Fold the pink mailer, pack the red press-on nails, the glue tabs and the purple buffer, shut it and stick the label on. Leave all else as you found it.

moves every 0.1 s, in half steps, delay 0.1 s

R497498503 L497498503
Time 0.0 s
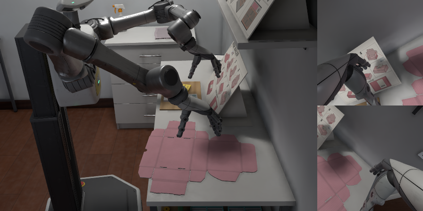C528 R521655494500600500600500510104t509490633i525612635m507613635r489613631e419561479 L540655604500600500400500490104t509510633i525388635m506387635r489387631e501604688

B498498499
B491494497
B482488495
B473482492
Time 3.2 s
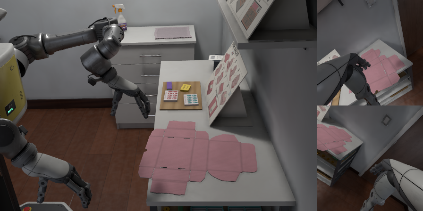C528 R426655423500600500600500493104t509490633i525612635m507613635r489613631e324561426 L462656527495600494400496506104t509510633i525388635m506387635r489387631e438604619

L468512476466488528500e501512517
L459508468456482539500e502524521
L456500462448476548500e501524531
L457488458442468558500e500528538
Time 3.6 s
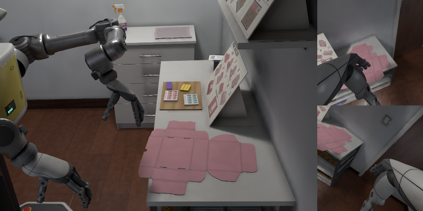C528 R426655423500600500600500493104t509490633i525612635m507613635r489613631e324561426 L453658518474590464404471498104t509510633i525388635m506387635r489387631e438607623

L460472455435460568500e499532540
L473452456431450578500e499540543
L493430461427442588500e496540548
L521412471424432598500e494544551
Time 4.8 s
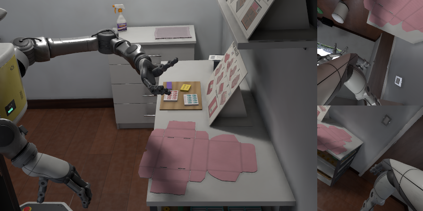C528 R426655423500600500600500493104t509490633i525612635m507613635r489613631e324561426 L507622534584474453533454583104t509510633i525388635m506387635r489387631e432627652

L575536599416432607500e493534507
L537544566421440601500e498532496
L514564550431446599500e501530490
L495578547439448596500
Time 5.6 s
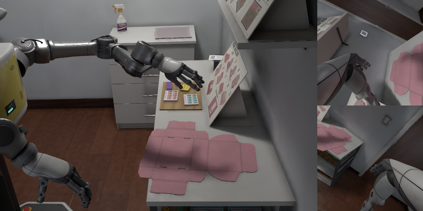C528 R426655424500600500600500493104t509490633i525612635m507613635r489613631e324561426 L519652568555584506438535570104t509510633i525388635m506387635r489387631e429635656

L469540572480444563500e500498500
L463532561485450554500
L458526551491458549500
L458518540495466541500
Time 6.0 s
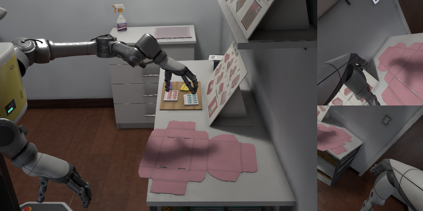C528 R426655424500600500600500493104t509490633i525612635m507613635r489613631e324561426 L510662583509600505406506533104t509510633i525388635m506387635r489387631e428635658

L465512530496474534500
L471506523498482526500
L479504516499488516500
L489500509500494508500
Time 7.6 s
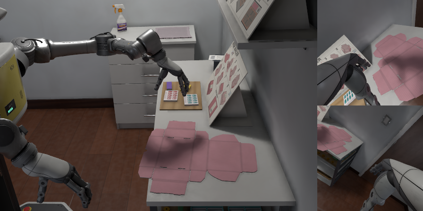C528 R426655423500600500600500493104t509490633i525612635m507613635r489613631e324561426 L502664588488599502402488518104t509510633i525388635m506387635r489387631e428633659

Re489528476
Re490530475 L499498501
R515504519 L510514501
R539514541500502503500 L527534500
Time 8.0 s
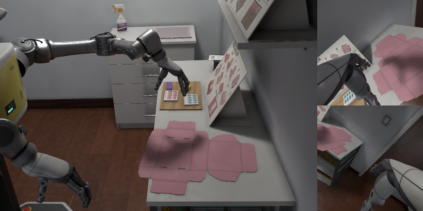C528 R427655424500600500600500493104t509490633i525612635m507613635r489613631e321565422 L502664588488599502402488518104t509510633i525388635m506387635r489387631e428633659

R559522557 L541550500
R568524559500504503500 L548560498
R569522561500504503500e577724407 L544568499
R569522566500504503500e605732436 L538576500
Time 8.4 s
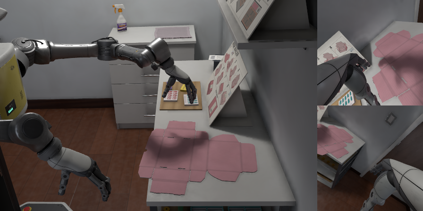C528 R439660435497600501600503491104t509490633i525612635m507613635r489613631e330585409 L511675588487599502403487518104t509510633i525388635m506387635r489387631e430637654

R576524577500502503500 L530580500
R579526580500502503500 L519582503
R581526580499502504500 L509576505
R580524579497504503500 L502562504
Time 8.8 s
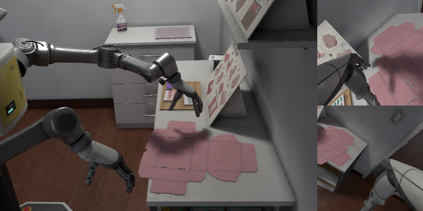C528 R454666450494600502599506488104t509490633i525612635m506613635r489613631e353624403 L517692587487599502403487518104t509510633i525388635m506387635r489387631e430645649

R580524579499504501500 L497542500
R578526577500504503500 L497518500
R578528574
R578528574499502501500 L497498503
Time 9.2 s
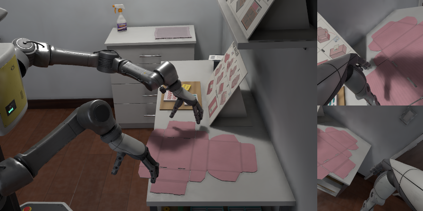C528 R471671466491600502598509485104t509490633i525612635m506613635r489613631e379639413 L518699587488599502402488518104t509510633i525388635m506387635r489387631e429650648

R580528576500504503500
R580528576500504503500
R578532572499504501500
R574540568
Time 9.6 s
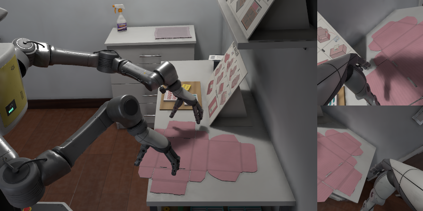C528 R488677482488599502598512483104t509490633i525612635m506613635r489613631e398645428 L517699588488599502402488518104t509510633i525388635m506387635r489387631e429650648

R563554558
R543574539500500497500
R524582522e511536532
R507574507
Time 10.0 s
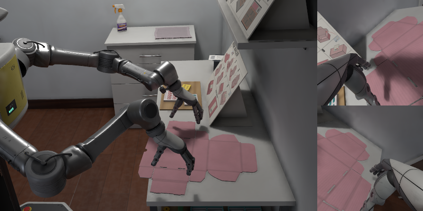C528 R499690493487599502597513482104t509490633i525612635m506613635r489613631e409651443 L518699588488599502402488518104t509510633i525388635m506387635r489387631e429650648

R500552497
R497528494
hold
hold
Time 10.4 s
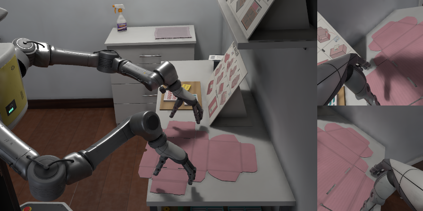C528 R500699493488599502598512482104t509490633i525612635m506613635r489613631e408656445 L517699588488599502402488518104t509510633i525388635m506387635r489387631e429650648

hold
R497498500
hold
R496496499 L499496499
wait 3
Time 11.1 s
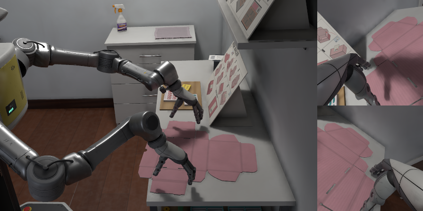C528 R500699493488599502598512482104t509490633i525612635m506613635r489613631e408656444 L518699587488599502402488518104t509510633i525388635m506387635r489387631e429650648

R497500500 L497502500
R497504500 L497506500
R499508501 L497508500
R500510500 L499510499
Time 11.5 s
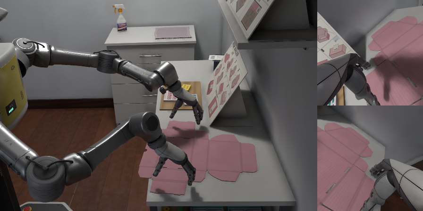C528 R500700493488599502598512482104t509490633i525612635m506613635r489613631e408656444 L518700587488599502402488518104t509510633i525388635m506387635r489387631e429650648

R499510501 L499510499
R497510500 L497510500
R497510500 L497508500
R497510500 L497510500
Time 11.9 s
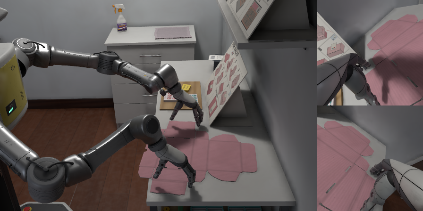C528 R500702493488599502598512482104t509490633i525612635m506613635r489613631e407658444 L518703587488599502402488518104t509510633i525388635m506387635r489387631e429652647

R499510501 L497510500
R497510500 L497510500
R497508500 L499508501
hold
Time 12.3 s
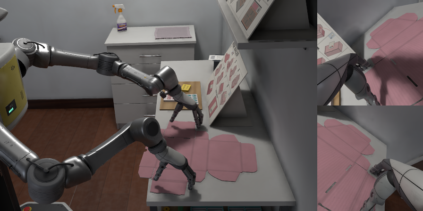C528 R500705493488599502598512482104t509490633i525612635m506613635r489613631e407659445 L518705587488599502402488518104t509510633i525388635m506387635r489387631e429653647

L497502500
hold
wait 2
R494492500 L493494502
R490486502 L489488503
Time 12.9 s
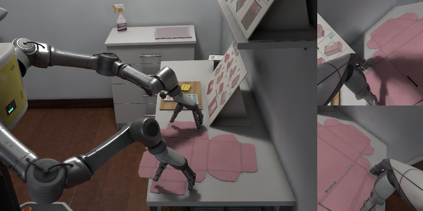C528 R500705493489599502598512482104t509490633i525612635m506613635r489613631e407659445 L518705587489599502402488518104t509510633i525388635m506388635r489387631e428653647

R485486502500498500500 L476486505500498500500
R480492504500496500500 L463490504500496500500e494496522
R476496502500494500500 L458496505500494500500e490502523
R475498504500494500500 L458498505500494500500
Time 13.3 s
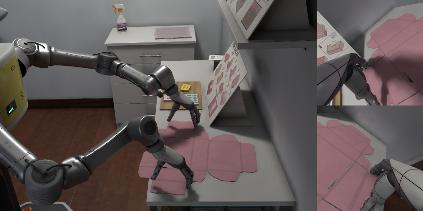C528 R497703493489599502598512484104t509490633i525612635m506613635r489613631e405659442 L512704588489599502402488516104t509510633i525388635m506387635r489387631e426653652

R476498502501494501500 L459500506500494503500
R476498502501492501500 L456498506500494503500
R476498502500492500500 L458498505500494500500
R476498502500494500500 L456498506500494500500
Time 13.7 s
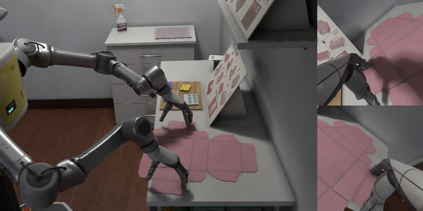C528 R492703494488599502599512489104t509490633i525612635m506613635r489613631e402660439 L504704589488599501401488512104t509510633i525388635m506387635r489387631e423655658

R479498502500496500500 L458498505501494501500
R482498502499496501500 L461500505500494503500
R485498502499496501500 L466500504
R487498502500496500500 L475498504500496500500
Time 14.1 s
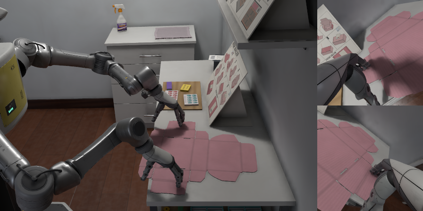C528 R488703494488599501599512492104t509490633i525612635m506613635r489613631e401660438 L496704589488599501401488508104t509510633i525388635m506387635r489387631e420657661

L485498502
L492498500
L497498500
R497498500
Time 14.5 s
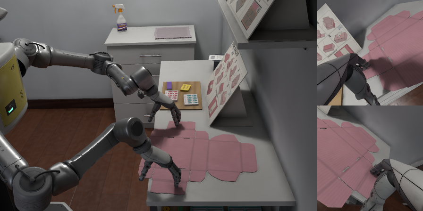C528 R487703494488599500599512493104t509490633i525612635m506613635r489613631e400660437 L493704590488599501401488506104t509510633i525388635m506387635r489387631e419658662

R503498500500502500500 L506498500500502500500
R535498497500512500500e528492526 L538498494500508500500
R562498497500520500500 L576498491500512500500
R531498499500510500500 L597498491500514500500
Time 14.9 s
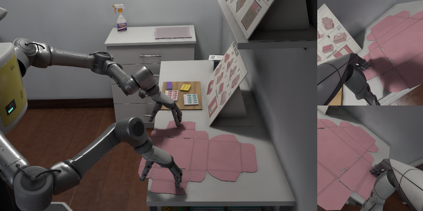C528 R491703494488599501599512488104t509490633i525612635m506613635r489613631e404659441 L498703589488599501401488510104t509510633i525388635m506387635r489387631e422656658

R477498501500494500500 L589498492499514499500
R450496501500484497500 L534492496500506497500e514490475
R453496503501484499500 L475492501500496497500e495500512
R472496504500490500500 L444498508500492497500
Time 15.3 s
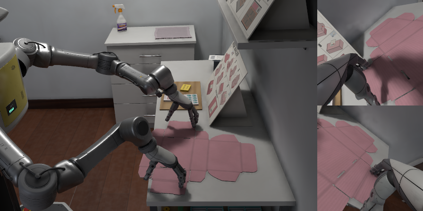C528 R489704494488599501599512492104t509490633i525612635m506613635r489613631e400659437 L511703588487599502402487516104t509510633i525388635m506387635r489387631e426653653

R489496503 L441500511499490499500
L441502508500490500500
L442500507500490500500
L448498504501492501500
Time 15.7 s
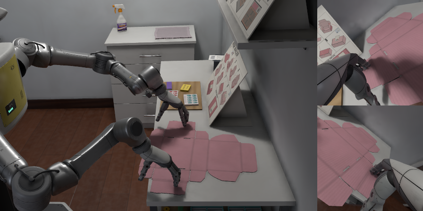C528 R486703494488599501599512495104t509490633i525612635m506613635r489613631e400659436 L500704589488599501401488510104t509510633i525388635m506387635r489387631e422656659

R497498500 L458498505500494503500
L473500503
hold
hold
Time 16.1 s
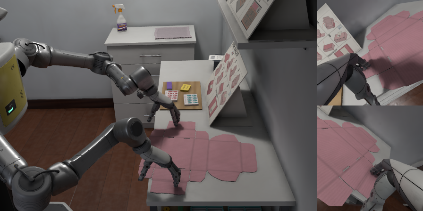C528 R486703494488599501599512495104t509490633i525612635m506613635r489613631e400659436 L492704590488599501401488506104t509510633i525388635m506387635r489387631e419658663

hold
R515490498500506500500 L522490496500502500500
R534484496500510500500 L546482494500506500500
R548486495500512500500 L562486492500508500500
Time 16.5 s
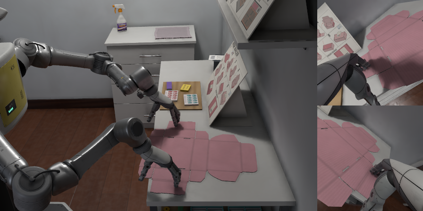C528 R487703494488599501599512493104t509490633i525612635m506613635r489613631e400659437 L493703590487599501401487506104t509510633i525388635m506387635r489387631e419657662

R548494498500512500500 L563494493500510500500e528478463
R542500498499512499500 L565498494500510497500
R535504500499510499500 L565496494500510497500
R520504499 L559500495500508497500
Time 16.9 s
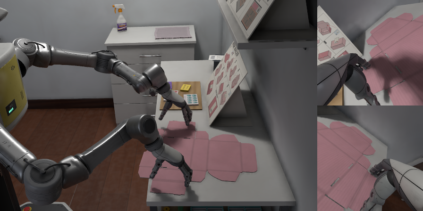C528 R498702493487599502598513484104t509490633i525612635m506613635r489613631e408658445 L509702588487599502402487514104t509510633i525388635m506387635r489387631e427652652

L549504494500506497500
L528504499500504497500
hold
hold
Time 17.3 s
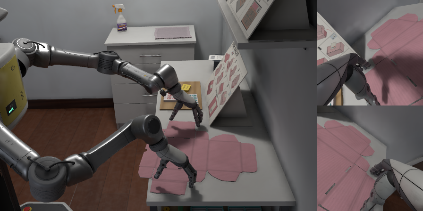C528 R500703493488599502598513483104t509490633i525612635m506613635r489613631e408658445 L518703587487599503402487518104t509510633i525388635m506387635r489387631e429651647

L497498500
hold
R497502500 L499502499
R497506500 L497506500
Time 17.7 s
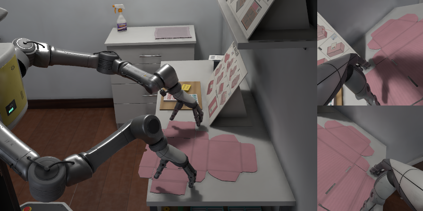C528 R500702493488599502598512483104t509490633i525612635m506613635r489613631e408658445 L518703588488599502402488518104t509510633i525388635m506387635r489387631e429651647

R497510500 L497510500
R499510501 L497510500
R499510501 L497510500
R497508500 L496510502
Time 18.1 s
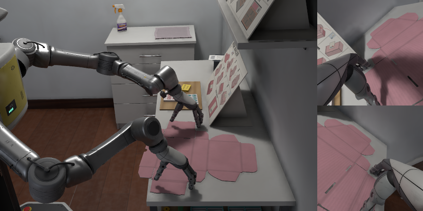C528 R500705493488599502598512483104t509490633i525612635m506613635r489613631e408659445 L518705587488599502402488518104t509510633i525388635m506387635r489387631e429652647

R496510502 L496510502
R496514502 L497514503
R500500500500500500500 L500500500500500500500
R500498500 L499498501500500503500
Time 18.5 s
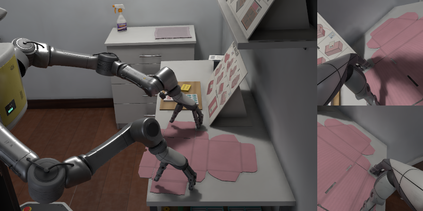C528 R500705493489599501598511482104t509490633i525612635m506613635r489613631e407660446 L518706587489599502402489518104t509510633i525388635m507387635r489387631e428653647

hold
hold
hold
L497500500
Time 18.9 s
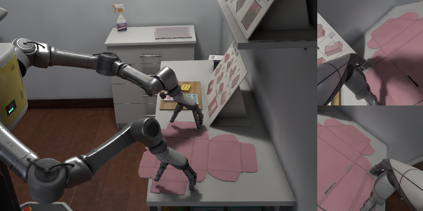C528 R500705493489599501598511482104t509490633i525612635m506613635r489613631e407660446 L518705588489599502402488518104t509510633i525388635m507387635r489387631e428653647

R496500502501500501500 L497500500
R485500502503502503500 L487500505
R475500504 L476500508500500503500
R470500503502498504500 L464500507500496503500
R473500503500494503500m500497501 L456500506500494503500m500502501
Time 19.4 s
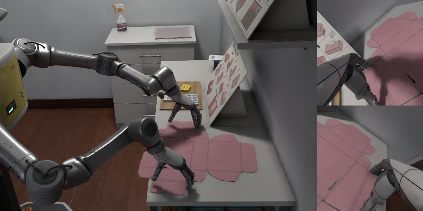C528 R497705494488599503598512482104t509490633i525613635m506615635r489613631e406660444 L515705588488599502402488518104t509510633i525387635m507385635r489387631e428654649

R475500501500492503500m500496501 L454500506500494503500m500503501
R473500503501492501500 L452500505500494503500
R473500503501492501500m500496501 L451500506500492503500
R475500501500492503500 L451500506500492503500m500503501
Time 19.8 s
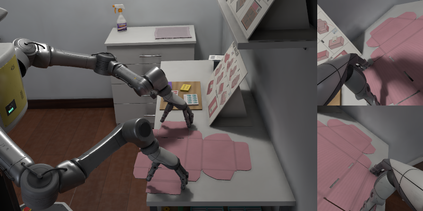C528 R492705494488599502598512487104t509490633i525613635m506614635r489613631e403661441 L506705589488599502402488513104t509510633i525387635m507386635r489387631e424656655

R477500501500492503500 L451500506500492503500
R479500502501494501500 L452500505500492503500
R482500502501494501500 L459500503500494503500m499503500e491500516
R485500502 L466500504501496501500e492498515
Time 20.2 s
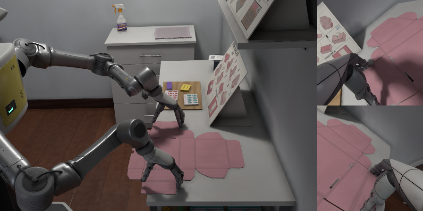C528 R488705494488599502599512492104t509490633i525613635m506612636r489613631e401661438 L496705590488599501401488507104t509510633i525387635m507387636r489387631e420658660

L478500504e496502504
R494500500 L489500500500498503500m500501500e500504497
hold
hold
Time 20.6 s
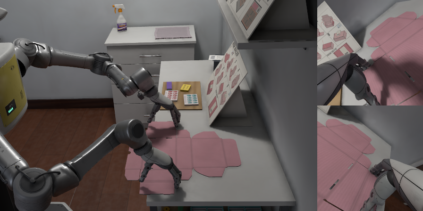C528 R487705494488599501599512493104t509490633i525613635m507612636r489613631e400661437 L493705590488599501401488505104t509510633i525387635m506388635r489387631e419658662

R500474500 L496470499499504501500
R500450500503500503500 L489442498497508500500m501500501
R501444499515506508500m500501500 L471432493496518499500m501499500
R503462494525514512500 L447446487496530499500
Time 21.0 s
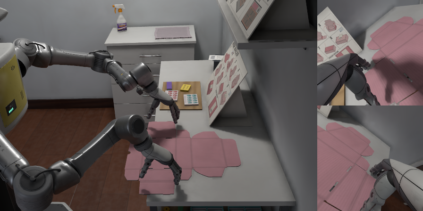C528 R487699494486599503599514494104t509490633i525613635m507610636r489613631e401659437 L491698590488599500401488509104t509510633i525387635m506388636r489387631e419656664

R507472493532518513500 L431470480494538497500
R508476494532518513500 L425490478493540499500
R508478494532518513500e503494500 L421502477492540500500
R511478494532518513500e504494501 L420504478490540499500
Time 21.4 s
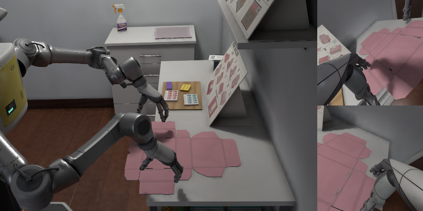C528 R488693494478594527595526486104t509490633i525613635m507612636r489613631e401657436 L478693585490599499407491535104t509510633i525387635m507388635r489387631e415654670

R512480492532518513500 L418506477491540498500
R514482494530518511500 L420506478493540499500e477500528
R517484494530518511500 L420508478493540499500
R520488493532518513500 L420508478492540500500
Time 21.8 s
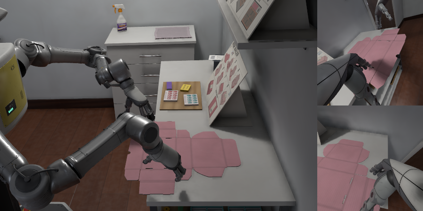C528 R491689493474583550590539481104t509490633i525613635m507612636r489613631e401657436 L462694580491600497421495560104t509510633i525387635m507388635r489387631e409655677

R518490495532518513500 L421512477492540500500
R518492495532518513500 L425518478492536500500
R520494493532518513500 L441530484494522500500
R521496495529518513500 L461538489497508500500
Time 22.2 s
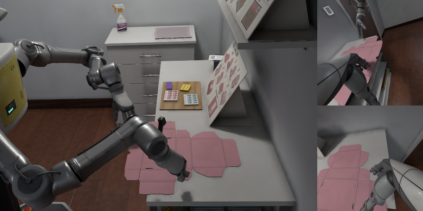C528 R496687493474566570583552481104t509490633i525613635m507612636r489613631e402658438 L446697575491599494439499579104t509510633i525387635m507388635r489387631e405656681

R522498496529518513500 L481530494
R522498496532520513500 L493512499
R521498495532520513500
R518500495530518511500
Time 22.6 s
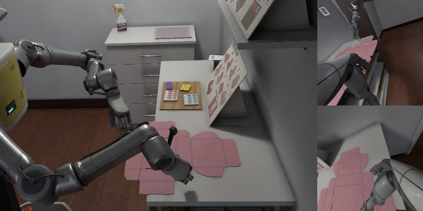C528 R502686493480544588573566484104t509490633i525613635m507612636r489613631e404661442 L443702574491599494440500580104t509510633i525387635m507388635r489387631e402661681

R518500498530518511500
R518500498532518513500
R518500498532518513500
R520500496530518514500
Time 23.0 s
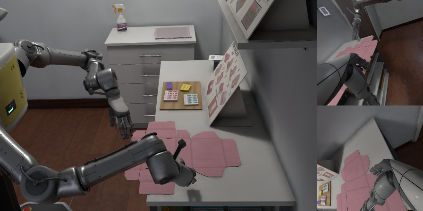C528 R506685493488521597565576491104t509490633i525613635m507612636r489613631e405663445 L443702574491599494440500580104t509510633i525387635m507388635r489387631e402661681

R520500499530518514500
R520498499530520511500
R518500501530520511500
R517498499532518513500
